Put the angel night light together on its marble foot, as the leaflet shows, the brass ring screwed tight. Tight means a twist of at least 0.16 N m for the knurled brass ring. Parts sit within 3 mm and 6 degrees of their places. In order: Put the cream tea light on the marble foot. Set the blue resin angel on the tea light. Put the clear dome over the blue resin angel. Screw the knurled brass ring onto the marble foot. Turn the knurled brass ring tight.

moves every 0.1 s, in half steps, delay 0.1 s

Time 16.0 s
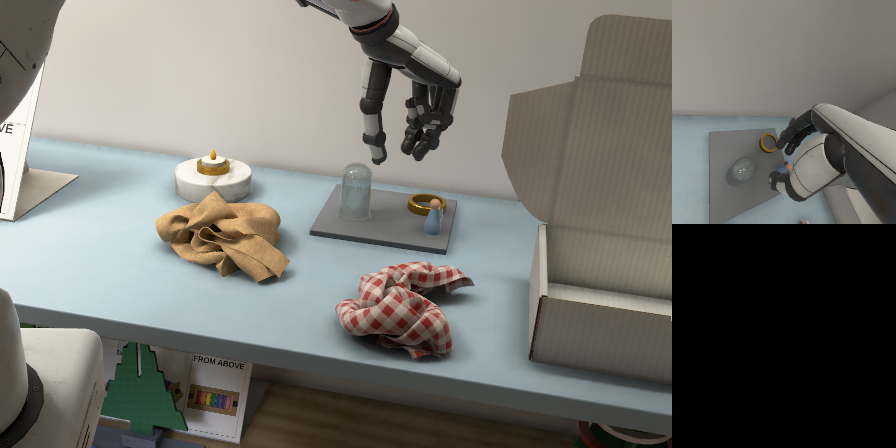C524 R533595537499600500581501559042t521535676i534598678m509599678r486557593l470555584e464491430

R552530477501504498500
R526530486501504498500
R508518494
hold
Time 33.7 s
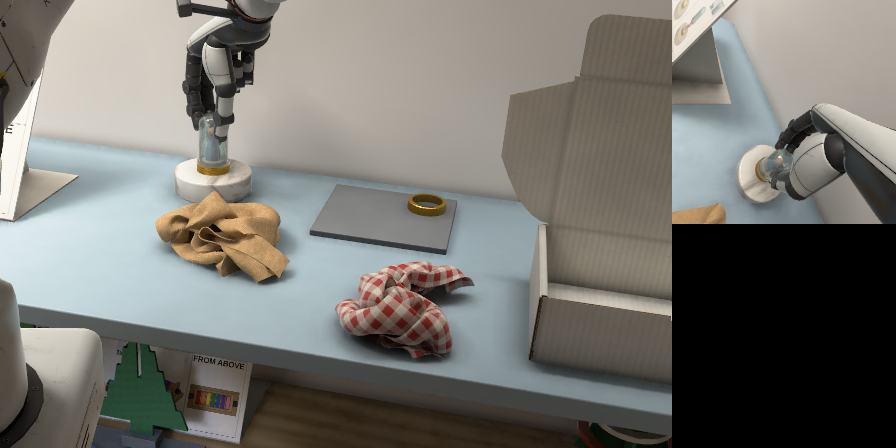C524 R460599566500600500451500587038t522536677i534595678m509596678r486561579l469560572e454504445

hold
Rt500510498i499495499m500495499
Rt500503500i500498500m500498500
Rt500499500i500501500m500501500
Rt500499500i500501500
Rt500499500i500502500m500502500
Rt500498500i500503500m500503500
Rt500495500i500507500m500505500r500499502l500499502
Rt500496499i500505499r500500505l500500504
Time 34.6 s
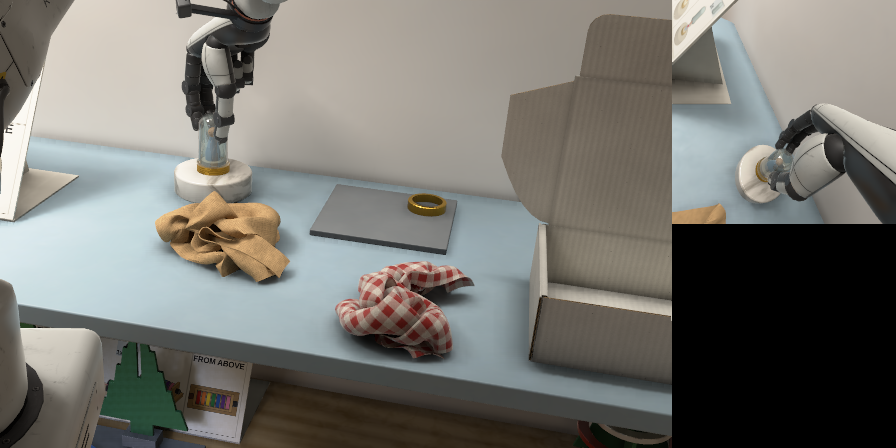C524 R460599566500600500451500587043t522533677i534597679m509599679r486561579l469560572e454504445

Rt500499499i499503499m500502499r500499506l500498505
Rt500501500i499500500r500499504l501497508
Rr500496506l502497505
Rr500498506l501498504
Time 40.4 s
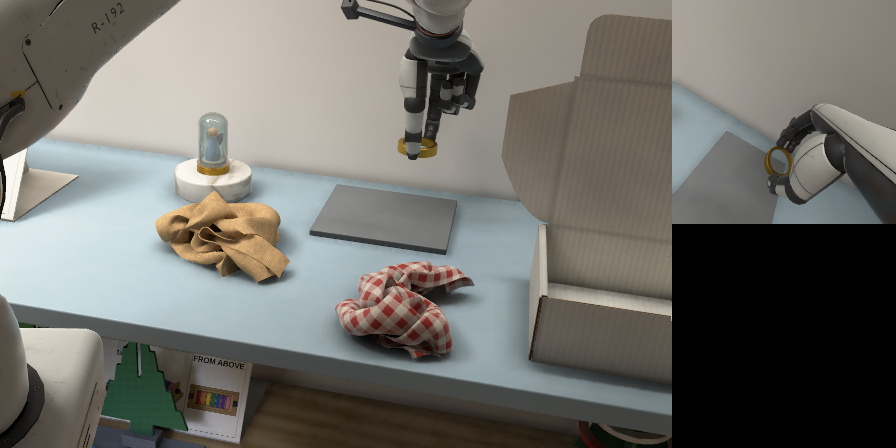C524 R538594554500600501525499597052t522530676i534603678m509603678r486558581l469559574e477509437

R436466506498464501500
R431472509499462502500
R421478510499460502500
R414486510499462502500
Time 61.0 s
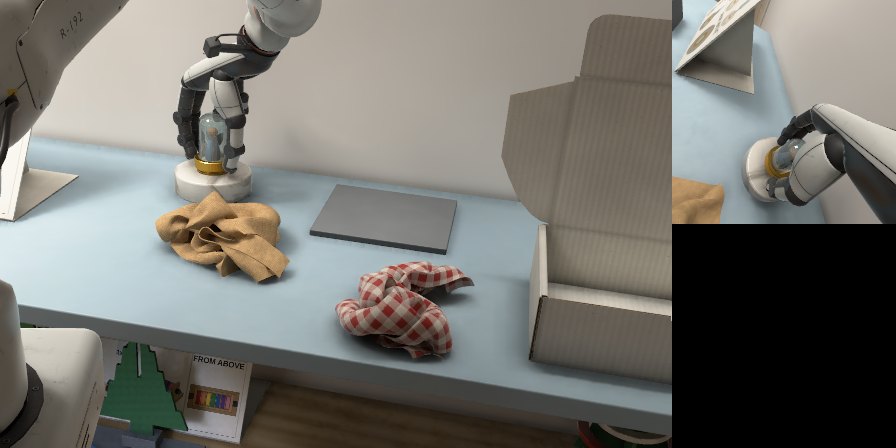C524 R460611566501600500426500568061t522525677i534607678m509607678r486557594l470556584e457518451

R501498498499494502500t500504500i500496500m500495500
R501498498499522502500t500501500i500499500m500499500
R499498498499546502500t500506499i499497499m500497499r500500497l500500498
R501498496500560500500t501511498i499495499m499495498r500500496l500500496
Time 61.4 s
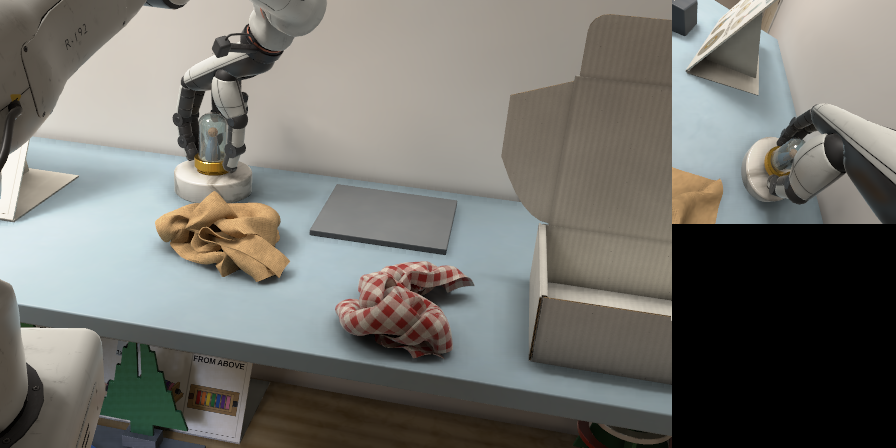C524 R460611566500600500428500569055t522528677i534604678m509605678r486557594l470556584e458522453

R501498496501562498500t501513498i499494499m499494498r500500496l501501496
R501496498502560499500t501512498i500492499m500492498r500500496l501501496
R501496498503556497500r500500496l501501497
R501498496501552496500r500500496l500501497
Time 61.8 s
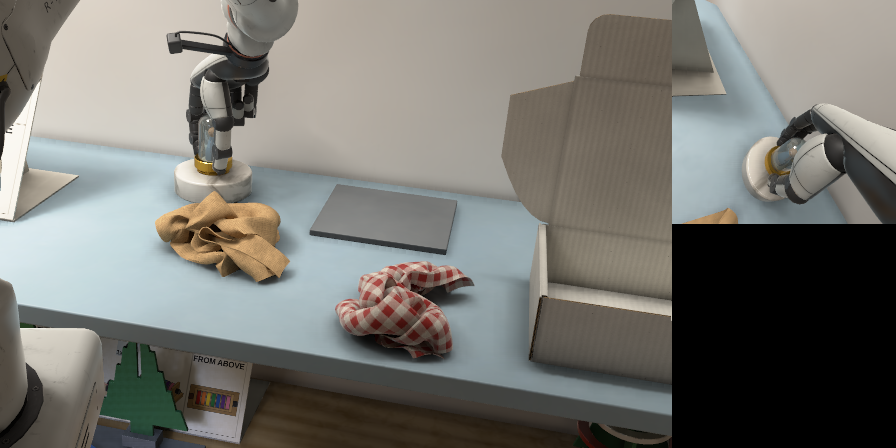C524 R460612566499600499466500594052t522530676i534604678m509604677r486557588l470557579e453507447

R499498498501546496500r500501496l500501497
R501498496501540498500i498493499r500501496l500501497
R501498496501534498500
R501498496499532498500r499501497l500501497
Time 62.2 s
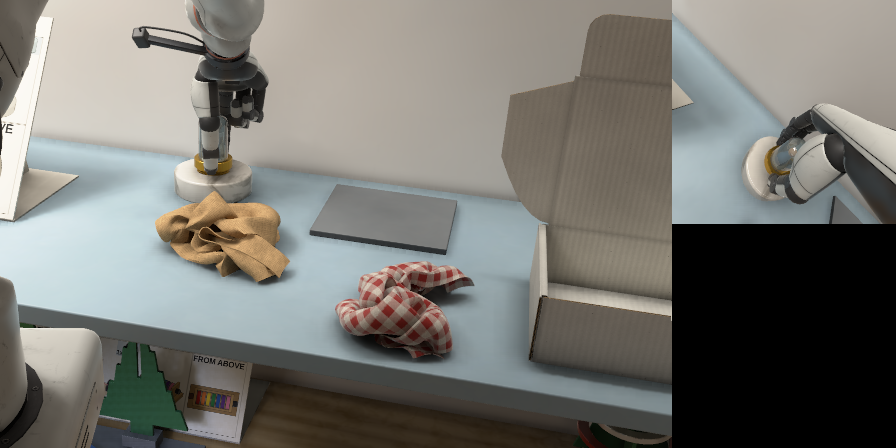C524 R460612566499600500498500600052t522531676i534604678m509604677r486558583l470558575e448500444

R499498498499532496500
R499498498499532496500
R499498496501532498500r500502498
R499498496501532498500
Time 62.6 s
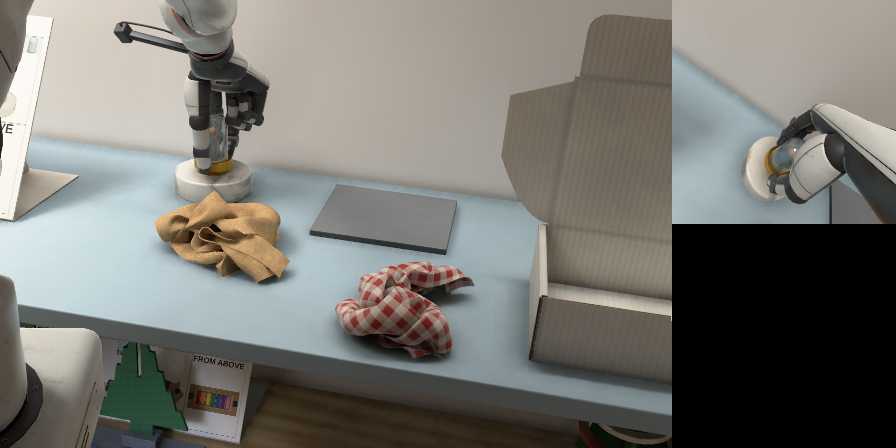C524 R460612566499600500522500597052t522530676i534604678m509604677r486559581l469559572e444498443

R499498498499534498500
R499498498499534498500
R501498496499534498500
R501500496499544498500
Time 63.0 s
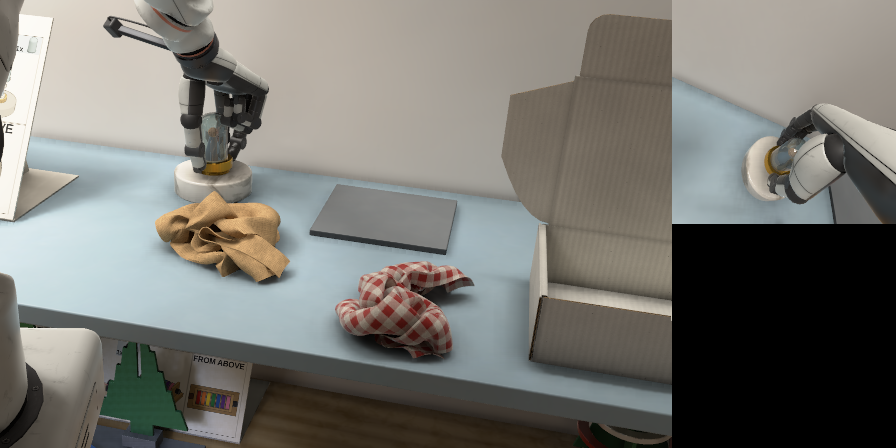C524 R460612566499600500546500589052t522531676i534604678m509604677r486560580l469559572e441498444

R499500498499564498500
R499498498499576498500
R501500498497578497500t498512498m500493499r499501500
R501500498497578497500t498510498i499494499m500495499
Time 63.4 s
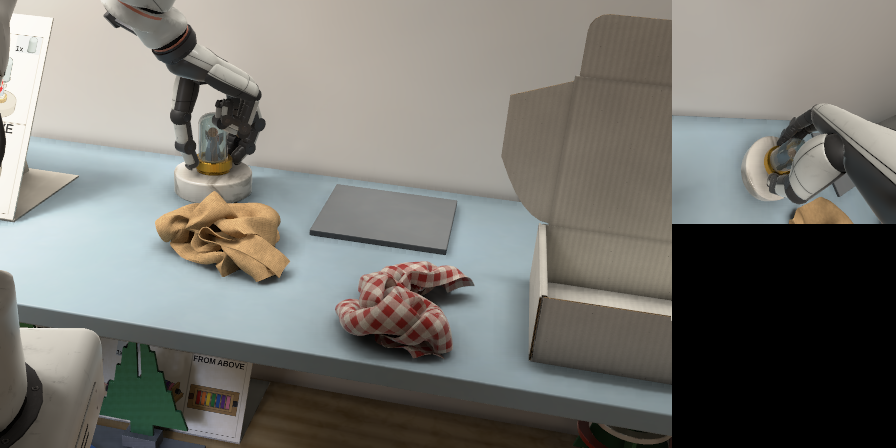C524 R460611566499600501582501557052t523530676i534604678m509604677r486560580l469559572e435503448

R501500496497562497500t499505500i500498500m500498500r500501500
R501500496497542497500t501500500i500501500m500501500r501500500
R499500496499524498500t501500500i500502500m500502500
R499500496498508499500t501500500i500503500m500503500
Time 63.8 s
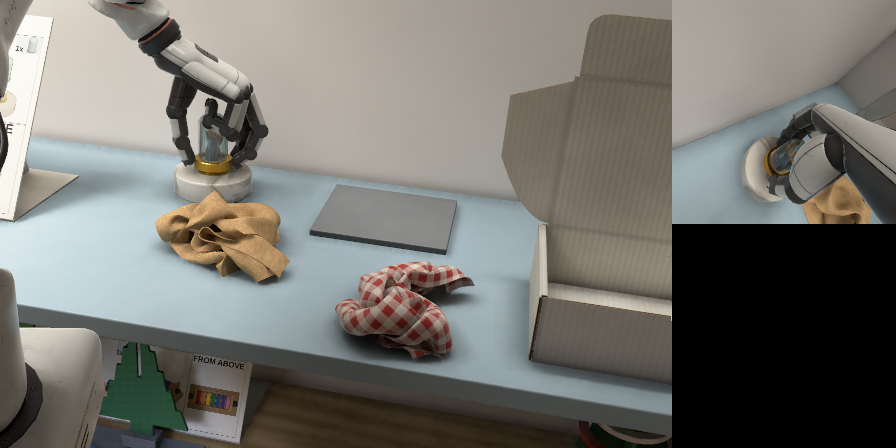C524 R461611566500600501598500519055t523528677i534604678m509604678r486561580l469559572e431517455

Rt500499500i500503500m500503500
Rt500497500i500504500m500503500
Rt500497500i500503500
Ri500501500r499499502l500499502
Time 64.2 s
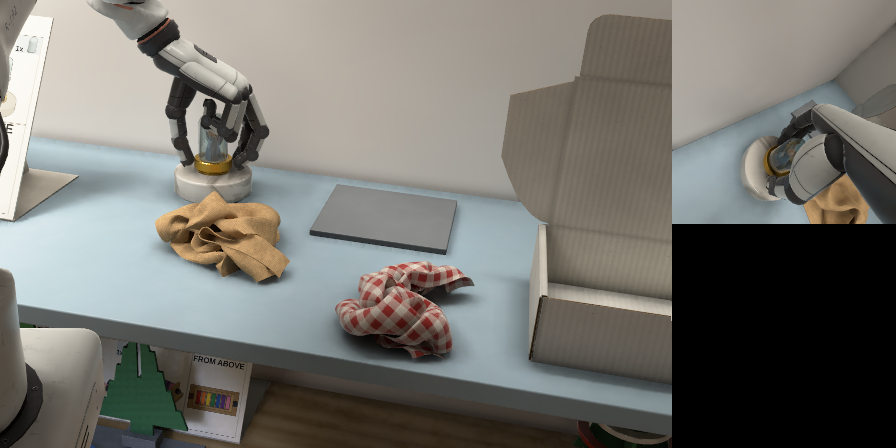C524 R460612566500600500598500518061t523526677i534609678m509608678r487561580l469559572e431519456

R501498498500488500500t499498500m500501500r500496505
R501498498500474500500r500497509l501497507
R501496498502454501500r500499507l501498505
R499496498502436501500t499500500r500499505l501497505
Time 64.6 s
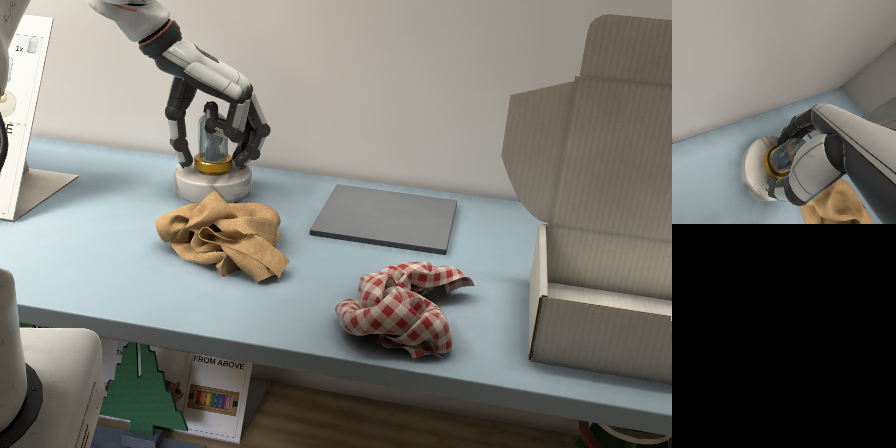C524 R461612566500600499595500531064t522524677i534609678m509609678r486557587l469556577e431515454

R501496496502426501500r500500503l501498504
R501496496501424502500r500500503
R501496498501428504500r499500503l500500502
R501496498503442503500r499500502l500501502
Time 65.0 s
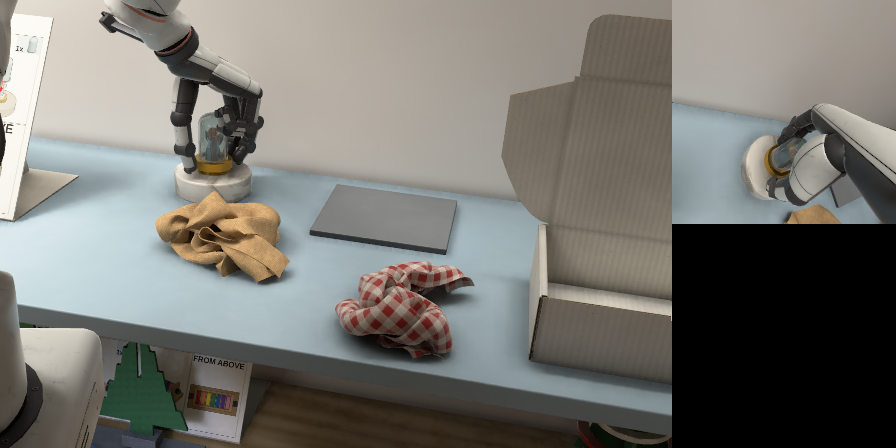C524 R460612566501600498565501576064t521524677i534609678m509609678r486557592l470554582e436502447

R502496499503458503500
R501496498503464503500l500501502
R502496499501466502500
R502496499501468502500
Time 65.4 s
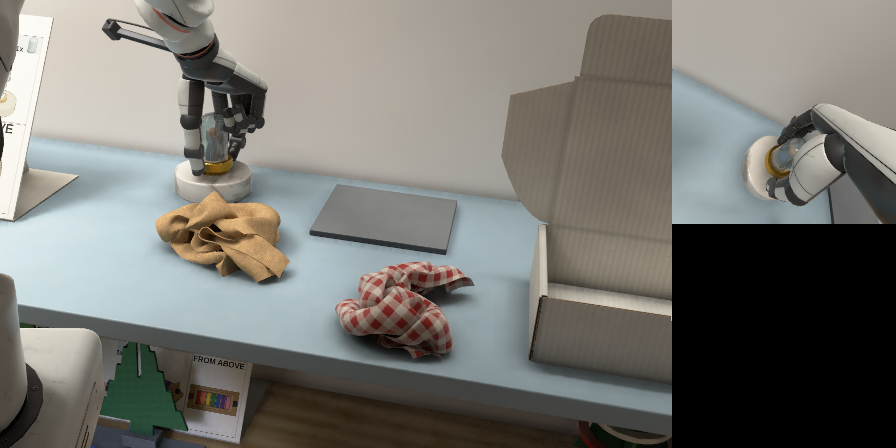C524 R460612566501600499536500593064t521524677i534609678m509609678r486557593l469555584e441498444

R502496499501468502500
R501498498501468502500
R502498499501468502500
R502498499501468502500
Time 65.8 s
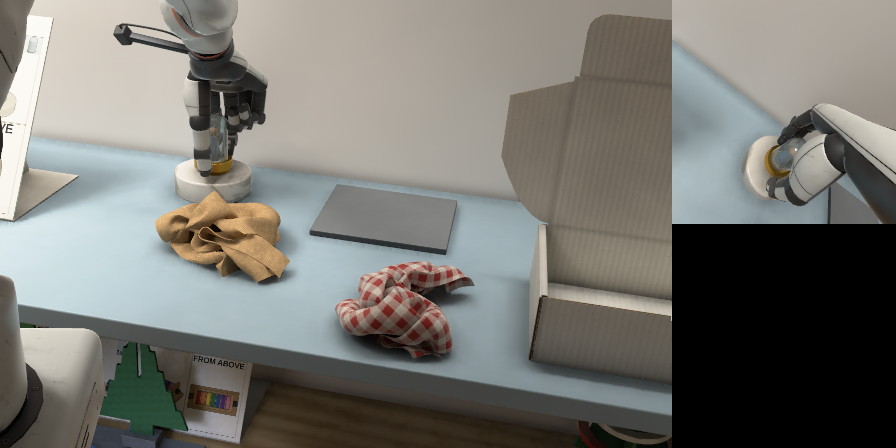C524 R460612566501600499512501599064t521524677i534609678m509609678r486557593l469555585e444498443

R501496498501468502500
R501498498501466502500
R500498500501460502500
R500498500499454504500
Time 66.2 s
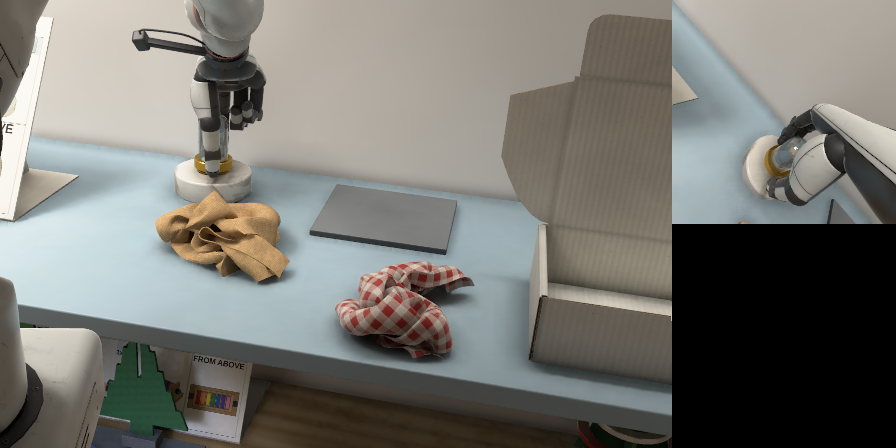C524 R461612566502600500487500599064t521524677i534609678m509609678r486557593l469555585e448500444

R500496500501448504500
R500496500501446504500
R501498498501442504500
R501500498499440504500
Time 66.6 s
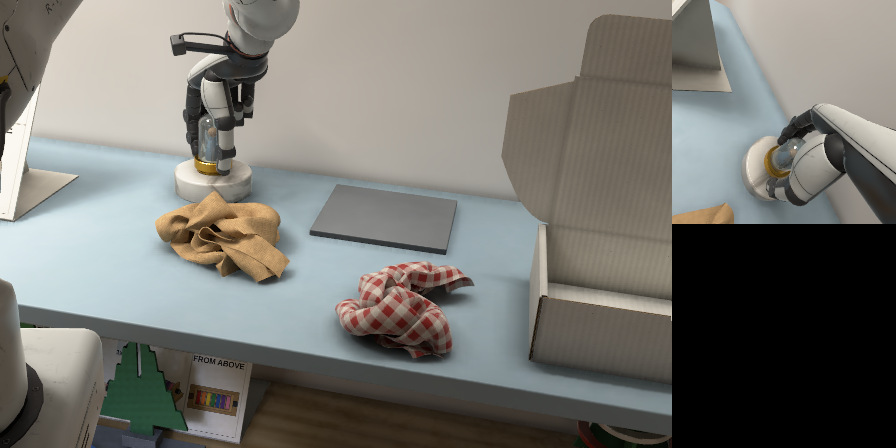C524 R460611566501600500450501586064t521524677i534609678m509609678r486557593l469555585e454507447

R501498498499444502500t500505500i500495500m500495500
R499498498499454502500
R499498498499474504500t500505500i500495500m500495500
R501500498499504504500t500502500i500499500m500499500
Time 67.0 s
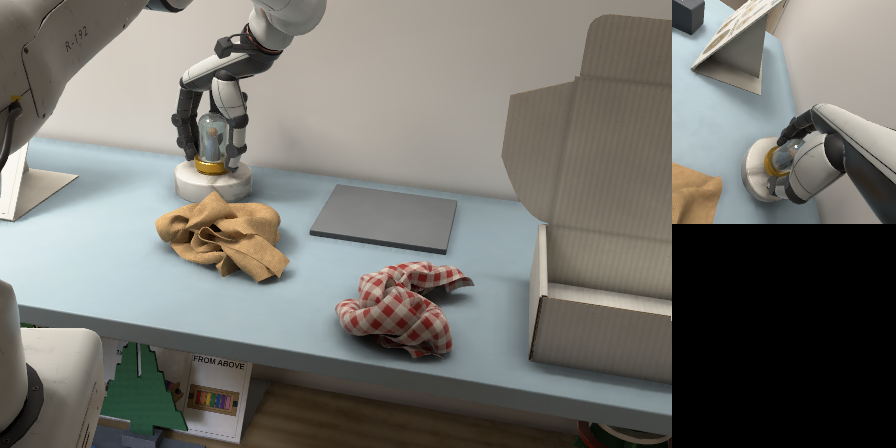C524 R461612566501600501421501561056t522528677i534605678m509605678r486557593l469555585e458523453

R501498498499530502500t500507499i499497499m500498499r500501498l501500498
R499498496500548500500t501512498i499495499m499495499r500500496l501501496
R499498496500560500500t501513498i499494499r500500496
R499498496501562498500t501513498i499492499m500493499r500500496l501501496
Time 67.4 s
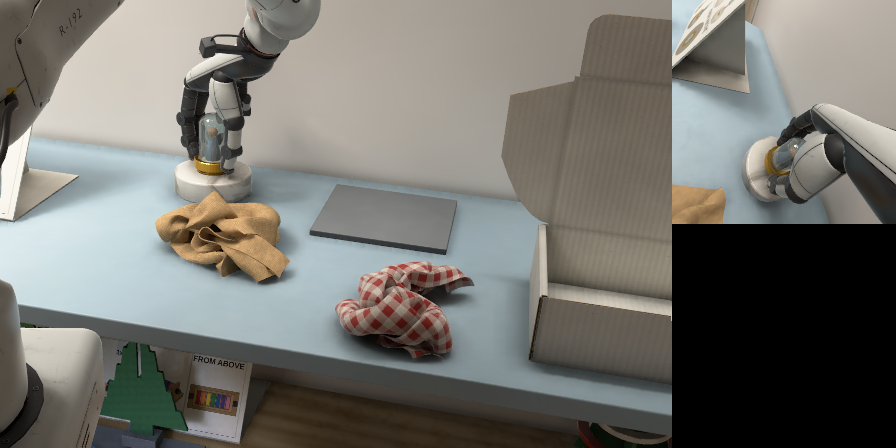C524 R461612566500600500439500579053t521530677i534604678m509604678r486557591l470556582e457517451

R499498498501558498500m500492498r500501496l501501497
R499498498501556498500i499491499r500501496l501501497
R499498496501552496500r500501496l500501497
R499498496501544496500
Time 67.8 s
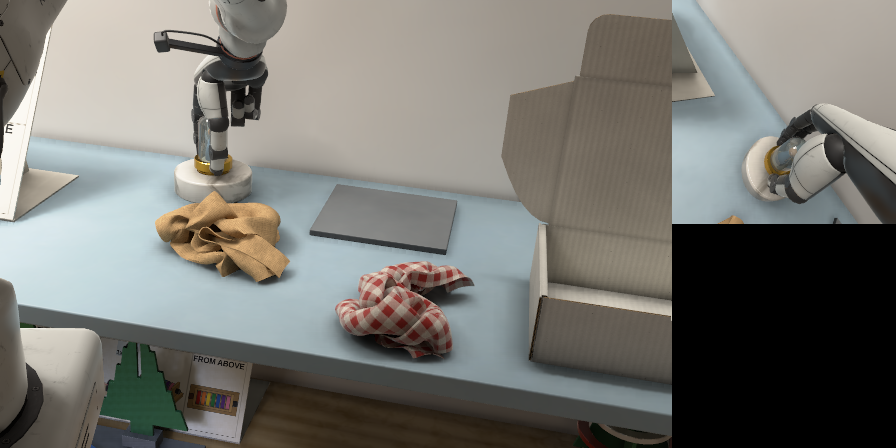C524 R460612566499600500478500598052t522530677i534604678m509604678r486558586l470557578e452504446

R501498498501536498500r500501496l500501497
R501498498499532498500
R499498496499532496500m500493498r500501497l500501497
R499498496499532496500
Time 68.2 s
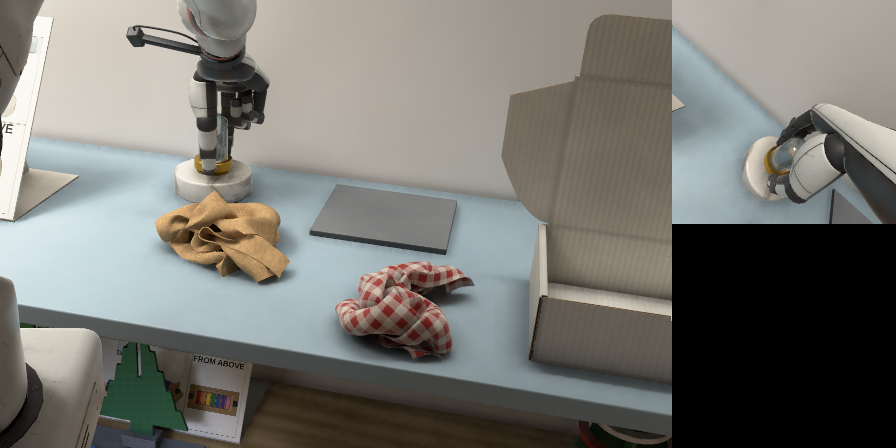C524 R461612566499600500506500600052t522530677i534604678m509603678r486559582l469559574e447499444

R499498496501532498500t499513497r499502498
R499498498498532499500
R499498498499532498500
R499500496499534498500
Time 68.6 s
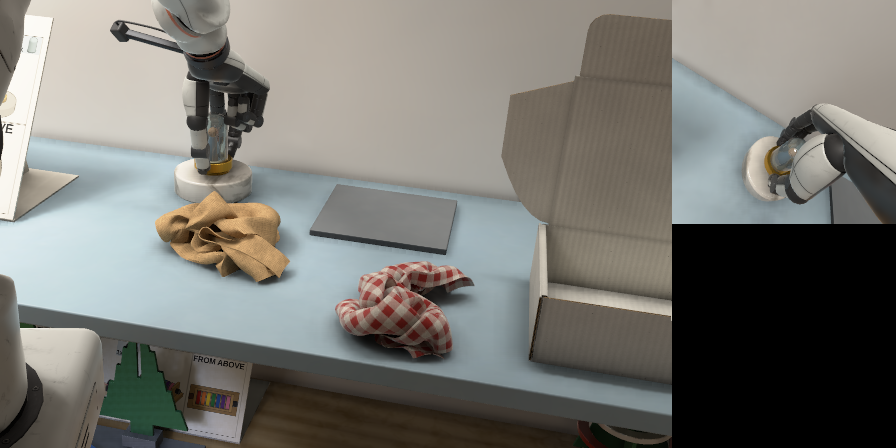C524 R460612566499600500530500595052t521530676i534604678m509604678r485560580l469559573e443498443

R499498496499534498500
R501500496499534498500
R499500496499546498500
R501500496497566497500
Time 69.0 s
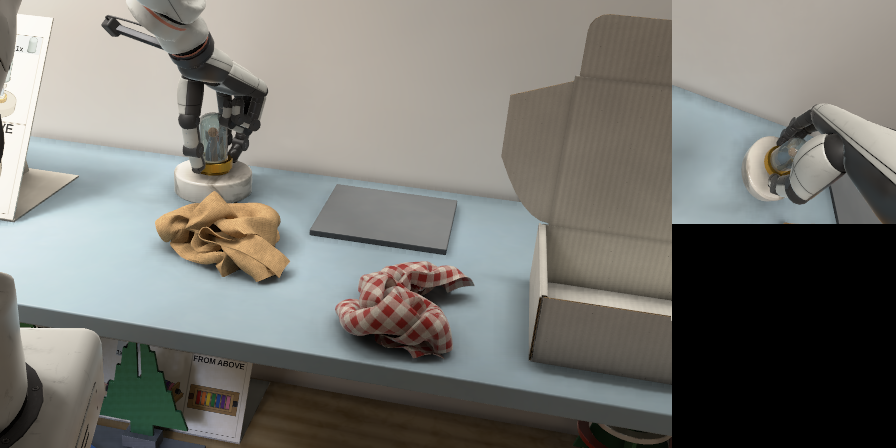C524 R460612566499600501554500584052t521530676i534604678m509604678r485560580l469559573e439498444

R501500496497578497500
R501500496497580497500
R501500496497574497500t500510499i499494499m500495499
R501500496497558497500t500504500i500498500m500499500
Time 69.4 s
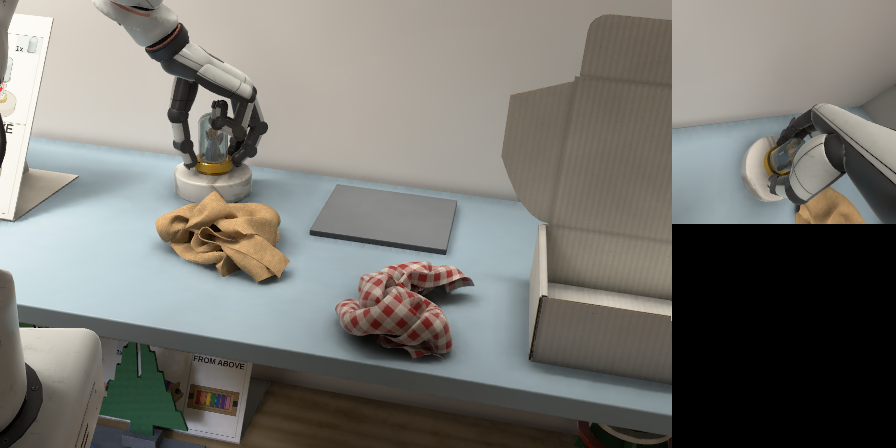C524 R460612566499600501591500541052t522530676i534603678m509603678r485560580l469559573e433507450

R501500496496536499500t500501500i500501500m500501500
R499500496498506499500t500500499i500502500m500502500
R499500496498478499500t500499500i500503500m500503500
R501498496500450500500t500498500i500503500m500503500
